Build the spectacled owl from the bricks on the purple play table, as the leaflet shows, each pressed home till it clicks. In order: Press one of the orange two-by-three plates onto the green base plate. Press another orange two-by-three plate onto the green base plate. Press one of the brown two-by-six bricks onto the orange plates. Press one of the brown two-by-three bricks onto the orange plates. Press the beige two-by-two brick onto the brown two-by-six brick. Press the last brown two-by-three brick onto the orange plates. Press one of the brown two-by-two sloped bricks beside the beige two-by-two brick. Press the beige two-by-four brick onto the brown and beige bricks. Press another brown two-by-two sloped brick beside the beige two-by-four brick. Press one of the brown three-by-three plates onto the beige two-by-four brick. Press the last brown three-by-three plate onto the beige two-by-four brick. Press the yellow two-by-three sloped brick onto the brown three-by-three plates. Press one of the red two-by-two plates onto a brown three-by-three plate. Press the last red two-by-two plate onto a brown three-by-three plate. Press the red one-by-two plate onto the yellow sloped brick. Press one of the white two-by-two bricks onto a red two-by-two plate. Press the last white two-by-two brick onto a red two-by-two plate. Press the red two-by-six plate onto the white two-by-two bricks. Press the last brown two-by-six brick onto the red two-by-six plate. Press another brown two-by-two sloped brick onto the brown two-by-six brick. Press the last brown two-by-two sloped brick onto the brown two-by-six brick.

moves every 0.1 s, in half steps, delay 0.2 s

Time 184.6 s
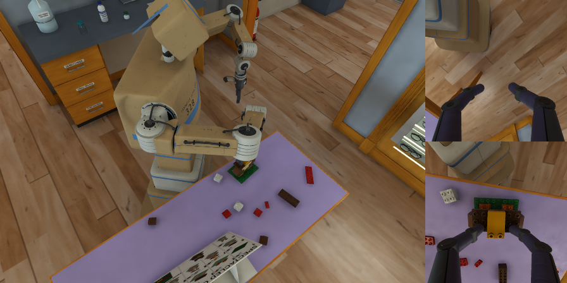C553 R543758417501600500572500569045t500469646i500531647e527666372 L539763522500600500502500600043t500531646i500471647e525670568

R453494475e497490473
R470506483e499506484
R486516492
R494522499
R497522499
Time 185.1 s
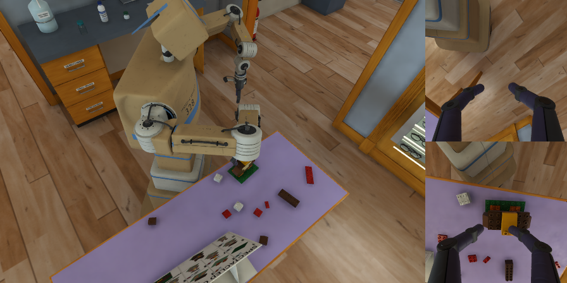C553 R536755413501600500572499569044t500469646i500530646e526659367 L539763522500600500502500600043t500531646i500471647e525670568

R499520498
R497518495i500501502
R496516493i500503503
hold
Ri500504504
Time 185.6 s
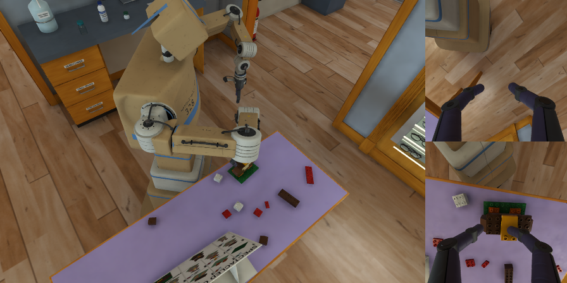C553 R536758414502600501572498570041t500469646i500527644e526662367 L539762523500600500502500600043t500531646i500471647e525671568

Ri500505505
R495502492t500498500i500507505
R495486492i500509505
R497474492i500509504
R499470498
R497474499i500498498
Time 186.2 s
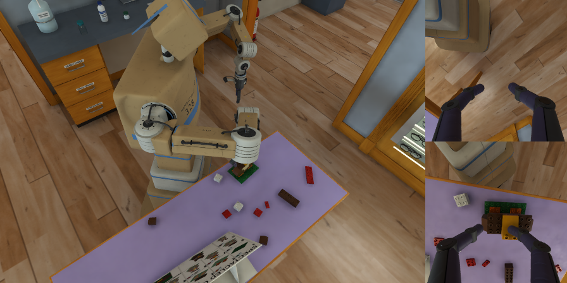C553 R535757413502600501572498570046t500468646i500531648e526662366 L539763522500600500502500600043t500531646i500471647e525671568

Ri500496497
hold
R497498499i500498499
hold
Rt500498501i500502501
Rt500488503i500512503
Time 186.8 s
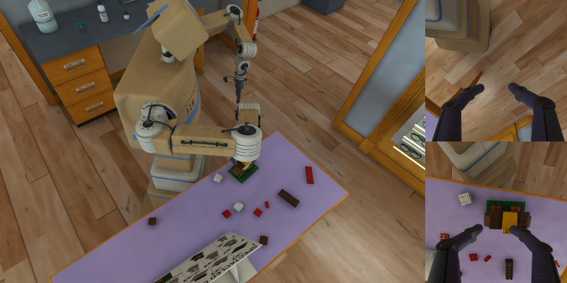C553 R535752413501600500572500569048t500468646i500532647e526659366 L539762522500600500502500600043t500531646i500471647e525671568

Rt500473503i500527503
Rt500467501i500535500
Rt500472498i500531497
Rt500484497
Rt500490497
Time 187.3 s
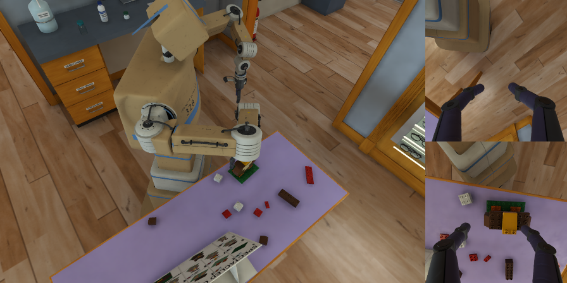C553 R535752413501600500572500569106t500438649i500560650e526659366 L539762522500600500502500600043t500531646i500471647e525671568

hold
Rt500498499
R500498496500498500500t500512500i500489500
R500498493500496500500t500513500
R508498476500482500500t500512500i500489500
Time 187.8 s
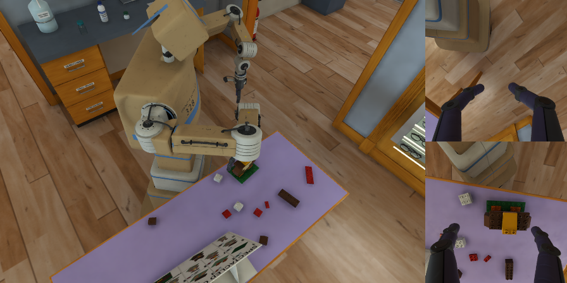C553 R535752413501600500572500569126t500425646i500573647e526659366 L539762522500600500502500600043t500531646i500471647e525671568

R521498447500460500500t500508499i500490499
R533502418500436500500t500506500i500490500e486482448
R540508399500418500500t500505500i500489500e481480441
R543520392500408500500t500505500i500489500
R537532398500404500500t500507500i500489497
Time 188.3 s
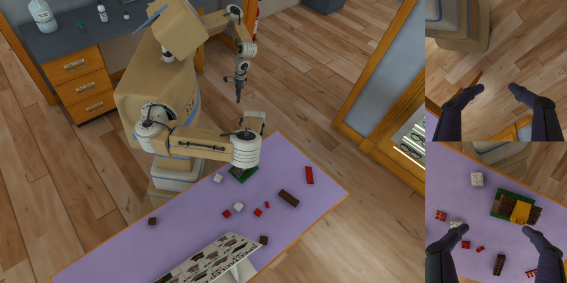C553 R541753401500600500544500590095t500443646i500555647e524657359 L539762522500600500502500600043t500531646i500471647e525671568

R532542401500402500500t500508500i500489493
R530548405499400498500t500508500i500488487e487528465
R529552411499404498500t500508497i500488486e487546465 Le502500496
R525554413499406498500t500508494i500494492e488558470
R520550428499422498500t500508491i500497495e490554480
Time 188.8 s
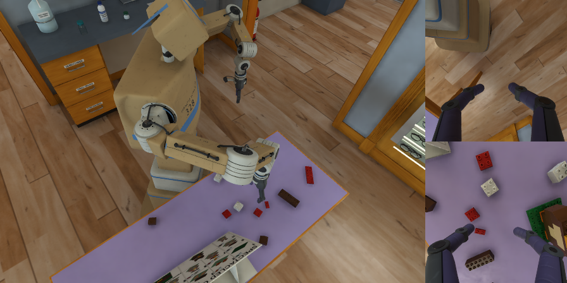C553 R551763375500600500461500592066t500453646i500536638e520658347 L539762522500600500502500600043t500531646i500471647e525670568

R513544446499444498500t500510489i500498499e497540495
R507532470499466498500t500511493e499526503
R502516489499484498500t500510499i500487495
R499504498t500498501i500499500
Rt500498496
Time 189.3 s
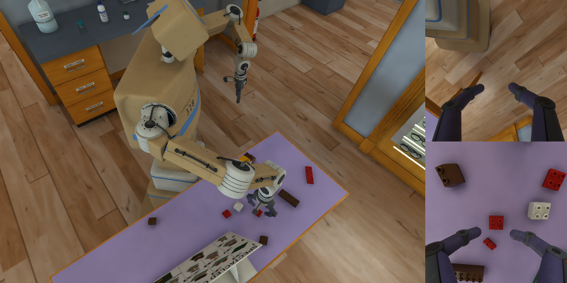C553 R555775361500600500420500560045t500469634i500530631e518669342 L539762522500600500502500600043t500531646i500471647e525670568

Rt500498495
Rt500502496
Rt500504500i500491497
Rt500501500i500501500
Rt500504498i500496498
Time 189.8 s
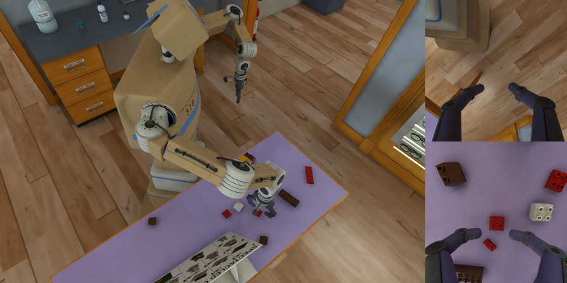C553 R555775361500600500420500560043t500469631i500529631e518670342 L539762522500600500502500600043t500531646i500471647e525670568

R498498501t500499499i500505501
hold
hold
hold
hold
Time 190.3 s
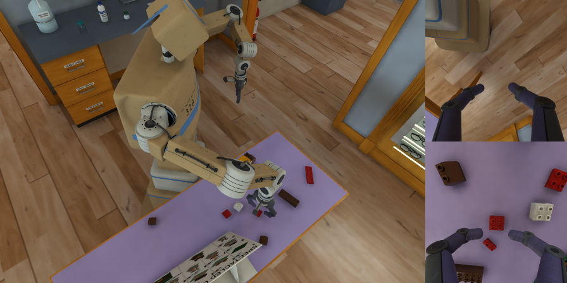C553 R555775361500600500420500560041t500470630i500528630e518670342 L539762522500600500502500600043t500531646i500471647e525670568

R496500500
R494504499
R494514499
R496526498
R497532499
R496532498e498538508
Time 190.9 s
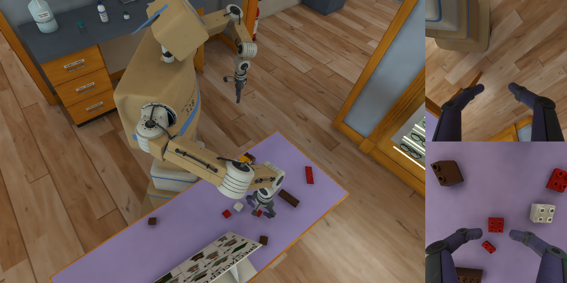C553 R555778361500600500420500560043t500470630i500529630e518671342 L539762522500600500502500600043t500531646i500471647e525670568

R499522498
R499510498t500507500i500495500
R498502501
Ri500495500
Rt500503500i500495500
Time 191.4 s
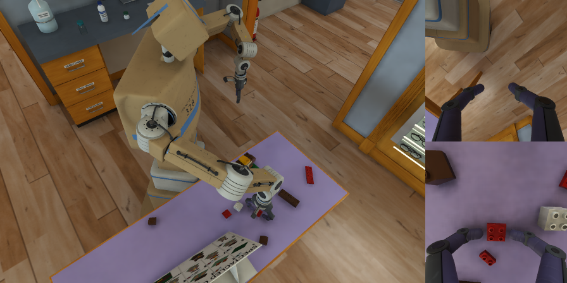C553 R555784361500600500420500560038t500473630i500527630e517677344 L539762522500600500502500600043t500531646i500471647e525670568

Ri500495500
Ri500495500
Rt500498500i500499500
Rt500501499i500496498
Rt500502498
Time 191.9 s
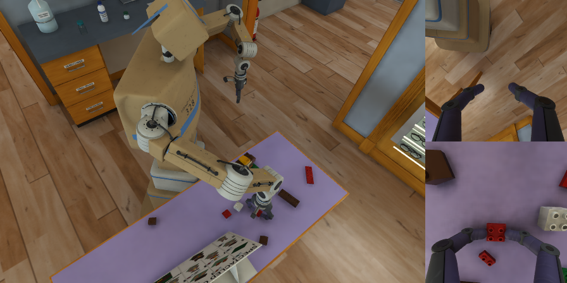C553 R555784361500600500420500560028t500477630i500521631e517677344 L539762522500600500502500600043t500531646i500471647e525670568

Rt500504498i500495498
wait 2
R497494499
R497488499
R498468504i500495499
R497448514502502499500
R494436539500504500500t500504499i500493498
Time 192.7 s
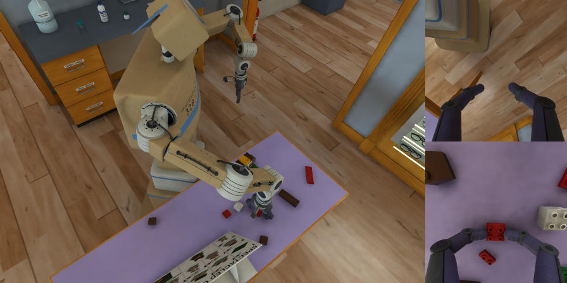C553 R555783361500600499420500560026t500478629i500520630e517677344 L539762522500600500502500600043t500531646i500471647e525670568

R491432572500506500500t500506499i500492497
R489438602501506502500t500506498i500491496
R486444620501508502500t500507497i500490495
R486450627501508502500t500508497i500489495
R485450630500510500500t500508496i500488494e531476587
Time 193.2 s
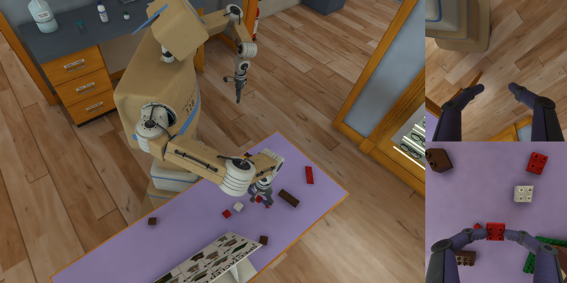C553 R554769375501600500422501563025t500478630i500520631e519668345 L539762522500600500502500600043t500531646i500471647e525670568

R485454630500510500500e528480596
R483462627501508502500t500509495i500486493
R483478619501508502500
R485498600500506500500t500511495i500485493e506494596
R488516567500504500500t500511494i500484492
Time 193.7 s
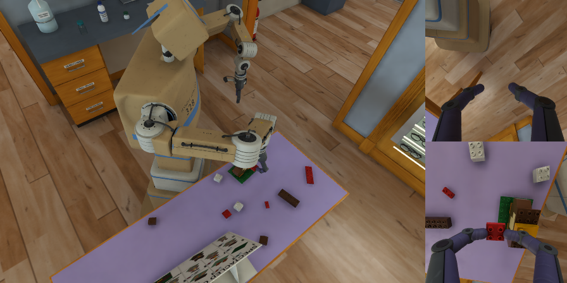C553 R550757408500600500428500569025t500478631i500520631e526664367 L539763522500600500502500600043t500531646i500471647e525670568

R494526532
R496522509502502499500t500512494i500482491
R498510501
Rt500513493i500481489
hold
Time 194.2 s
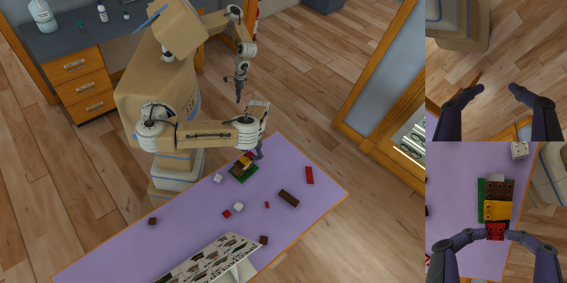C553 R548761424500600499430500572025t500478631i500520631e527666382 L539763522500600500502500600043t500531646i500471647e525670568

R496498498t500514492i500479488
hold
Rt500515491i500478487
hold
Rt500516491i500476486
hold
Rt500517490i500475485
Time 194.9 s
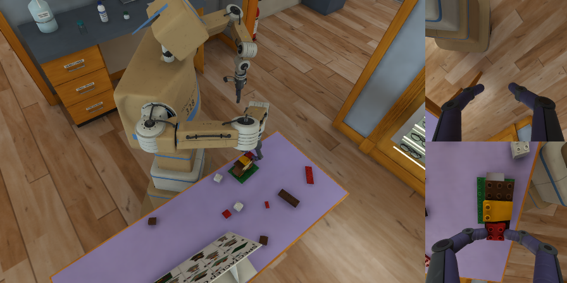C553 R548762424500600500430500572025t500478631i500520631e527666381 L539763522500600500502500600043t500531646i500471647e525670568

hold
Rt500518489i500474484
Ri500473483
hold
Rt500519488i500472482
R498498497
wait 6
R498498494
R498500489
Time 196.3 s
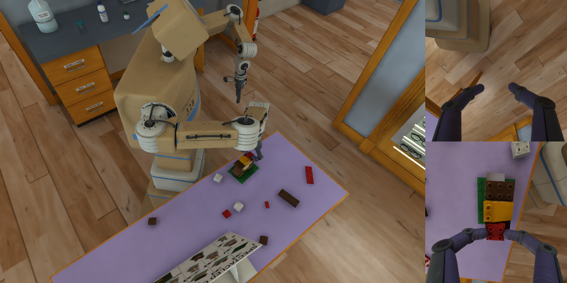C553 R548762423500600500430500572025t500478631i500520631e527666381 L539763522500600500502500600043t500531646i500471647e525670568

hold
R497502495500502500500
R498504497
R498504497
R496506498
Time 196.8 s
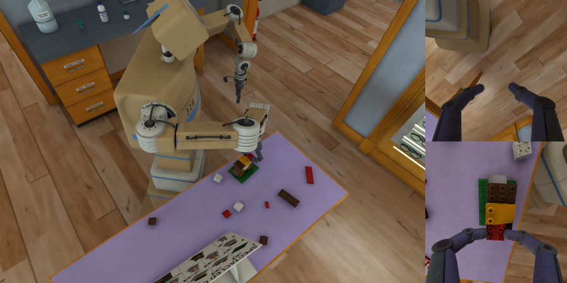C553 R548762422500600500431500572025t500478631i500520631e527667380 L539762522500600500502500600043t500531646i500471647e525670568

R497508499
R497512499
R497518499
R497520499
R497522499
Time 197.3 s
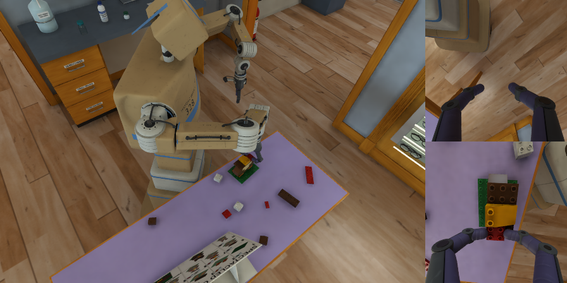C553 R548764422501600500431501572025t500478630i500520631e527668380 L539762522500600500502500600043t500531646i500471647e525670568

hold
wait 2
R497510499t500510496i500484494
R497502499t500500501i500499500
R497498499t500498500i500501500
R497496499t500499500i500501500
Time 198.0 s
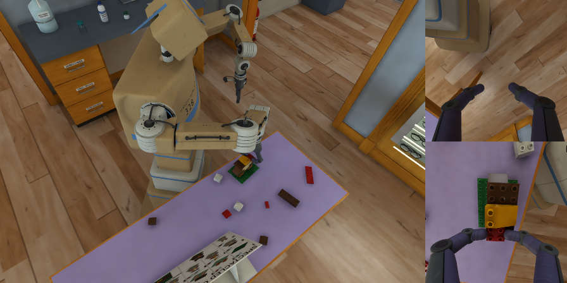C553 R548765422500600500431500572026t500478629i500520629e527669381 L539763522500600500502500600043t500531646i500471647e525671568

Rt500497500i500503500
Rt500495500i500505501
R496496498t500494501i500508501
hold
Ri500506501
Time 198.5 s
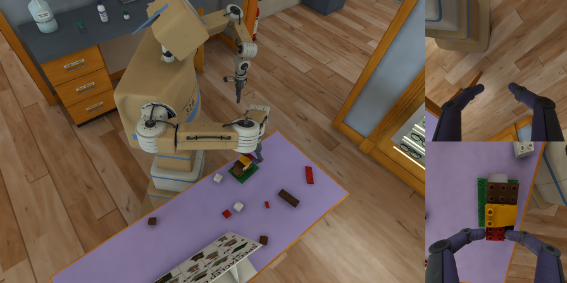C553 R548765422500600500431500572031t500475629i500522630e527668380 L539762522500600500502500600043t500531646i500471647e525670568

Rt500499500i500505501
hold
hold
hold
Ri500502501
R497496499
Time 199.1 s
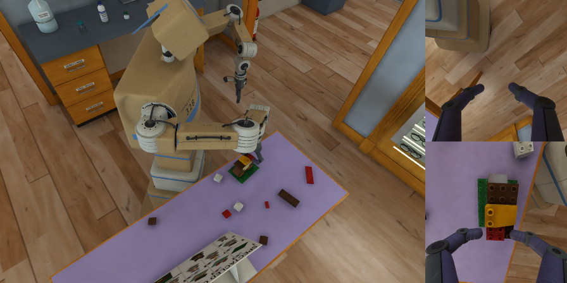C553 R548764422500600500431500572043t500470630i500530630e527668380 L539762522500600500502500600043t500531646i500471647e525670568

R496488498
R495472492
R490458480i500499500
R478460450500502500500i500498500
R463474419
R453498397501504502500e485488398
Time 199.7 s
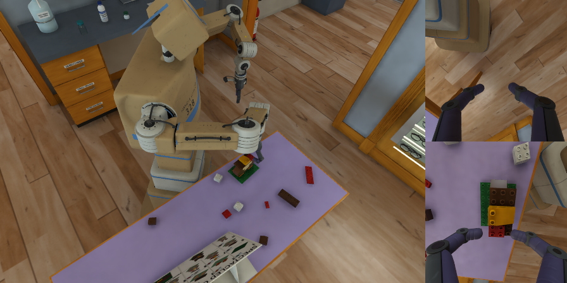C553 R547758420501600500431501572044t500470630i500531631e527665378 L539763522500600499502501600043t500531646i500471647e525670568

R448516384501504502500
R444526379500506500500
R443532380
R443536380499504503500
R447538382499504503500
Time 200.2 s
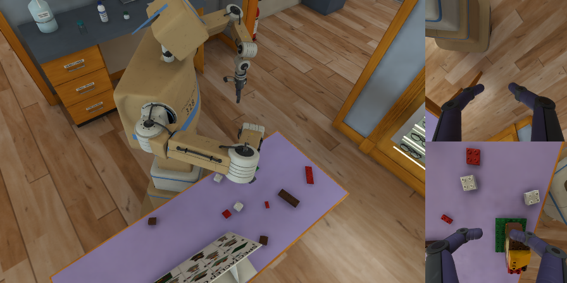C553 R535761392501600500434501575043t500470630i500529631e522663351 L539762522500600500502500600043t500531646i500471647e525670568

R448540384500506500500
R451540394e430518424
R462536418498504501500e447512446
R474532443
R486520474
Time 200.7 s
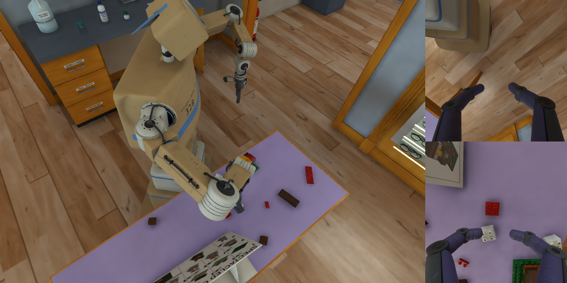C553 R523771363500600500437500577043t500470630i500529631e505669326 L539762522500600500502500600043t500531646i500471647e525670568

R495508492
hold
hold
hold
hold
hold
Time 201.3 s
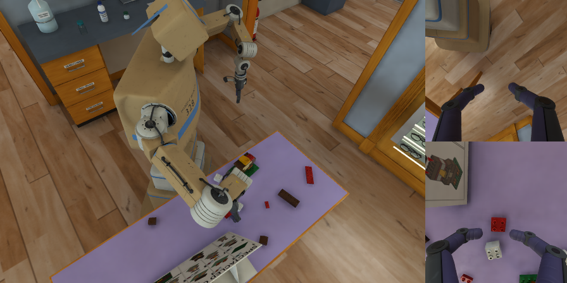C553 R520775358500600500437500578043t500470630i500529631e500671321 L539762522500600500502500600043t500531646i500471647e525671568

R498498501
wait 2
R499500503
R499504506
R497516507
R496526505
R498534504
R498532501
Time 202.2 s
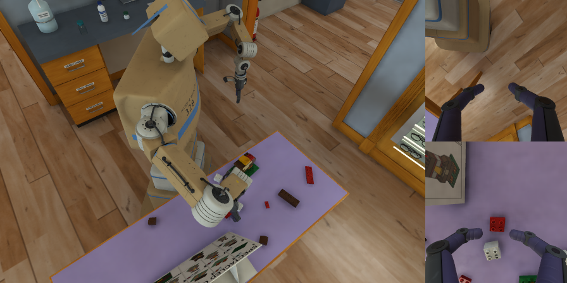C553 R520777359500600500437500578043t500470630i500529631e501672322 L539762522500600500502500600043t500531646i500471647e525671568

R500522500
R499510498t500506500i500495500
hold
R497500499i500495500
R498498501t500503500i500495500
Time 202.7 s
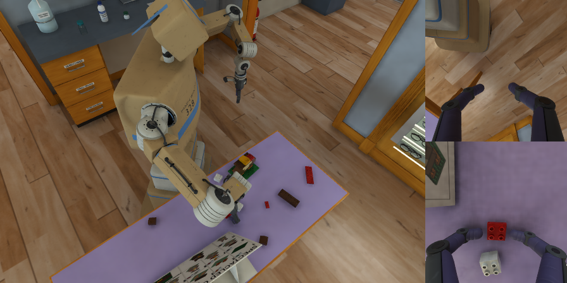C553 R520784359500600500437500578041t500471630i500529631e502677324 L539762522500600500502500600043t500531646i500471647e525671568

Ri500495500
Rt500502500i500495500
Rt500503500i500498500
Rt500504497i500490495
Rt500511493i500480488
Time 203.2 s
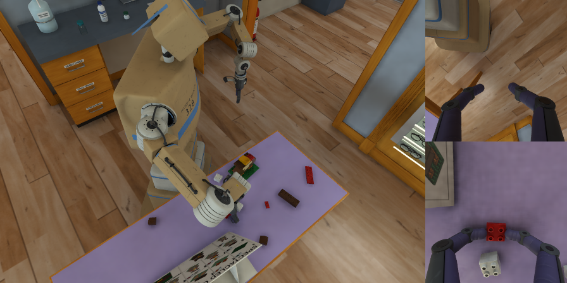C553 R520784359500600500437500578027t500477631i500522631e502677324 L539762522500600500502500600043t500531646i500471647e525671568

Rt500515491i500474483
Rt500514492i500477486
Rt500517491i500475485
Ri500474485
Rt500518490i500474484
hold
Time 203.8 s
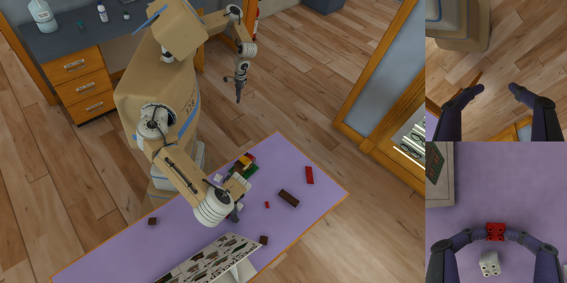C553 R520784359500600500437500578025t500478630i500520630e502677324 L539762522500600500502500600043t500531646i500471647e525671568

hold
R497496499
R498490501
R499472503
R501452509
R508442531
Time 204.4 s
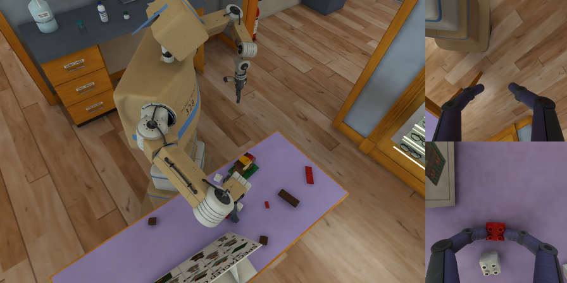C553 R520783360500600500437500578025t500478630i500520630e502677324 L539762522500600500502500600043t500531646i500471647e525671568

R517440556500498500500e540466534
R525446584500496500500e560472561
R530452599500494500500e567478579
R533454612500494500500e569480594
R534456613500494500500e561480596
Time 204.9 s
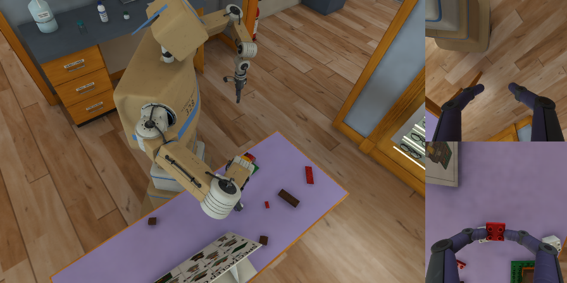C553 R524771370500600500436500577025t500478630i500520630e508669329 L539762522500600500502500600043t500531646i500471647e525670568

R533458612500494500500e552482600
R532458610501494502500e542480599
R529470598e533486593
R523486578502496499500
R514504548
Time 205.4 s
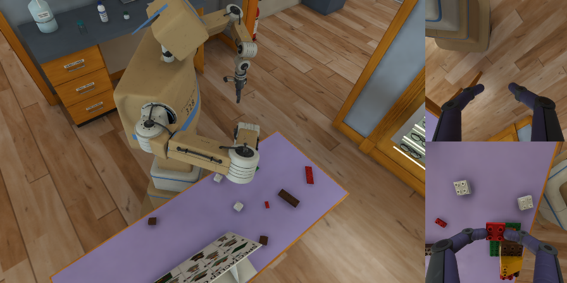C553 R533760399500600500432500573025t500478630i500519630e523664354 L539762522500600500502500600043t500531646i500471647e525670568

R504516521t500519488i500473484
R499520506
hold
R499502498
hold
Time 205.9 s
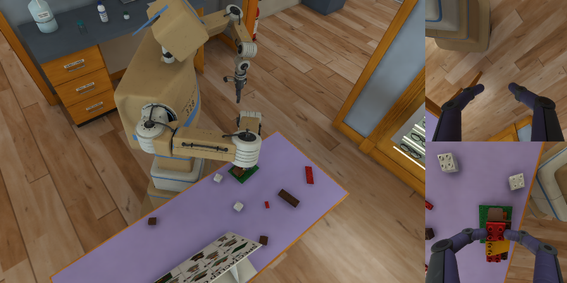C553 R536761411500600500431500572025t500478630i500520631e526665365 L539762522500600500502500600043t500531646i500471647e525671568

hold
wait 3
R497498495
hold
hold
hold
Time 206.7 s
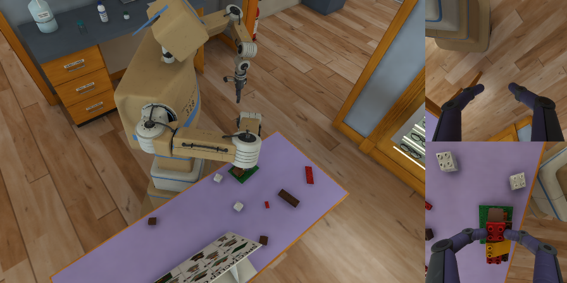C553 R536762410500600500431500572025t500478630i500519631e526666365 L539763522500600500502500600043t500531646i500471647e525671568

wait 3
R501498502
R502500503
R502502503
R501504502
R498504501
R497504499
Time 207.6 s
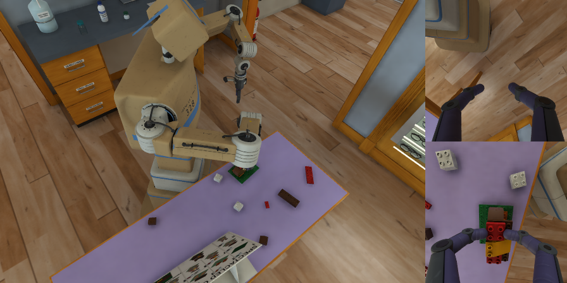C553 R537762411500600500431500572025t500478630i500519631e526666366 L539763522500600500502500600043t500531646i500471647e525671568

R497506499
R497508499
R497512499
R497518499
R497520499
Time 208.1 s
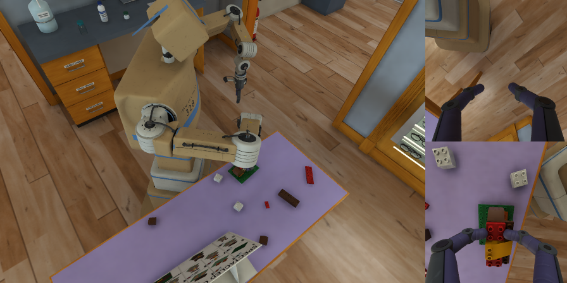C553 R537764411500600500431500572025t500478630i500520631e526667366 L539762522500600500502500600043t500531646i500471647e525671568

R498522497
R498522497
Rt500518490i500473485
hold
hold
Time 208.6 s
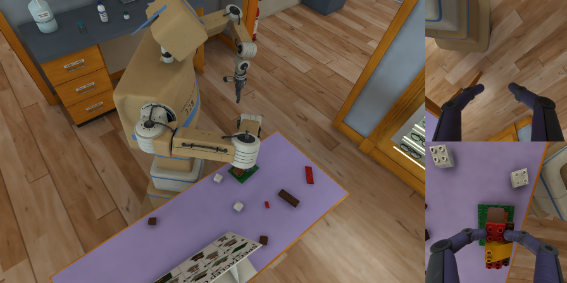C553 R537765411501600501431500572026t500478629i500520628e526668366 L539762522500600500502500600043t500531646i500471647e525671568

R498510497t500510496i500485494
R498502497t500501500i500499501
R498498497t500498500i500502500
R496496498t500499500i500501500
R497494499t500497500i500503500
Rt500495500i500505501
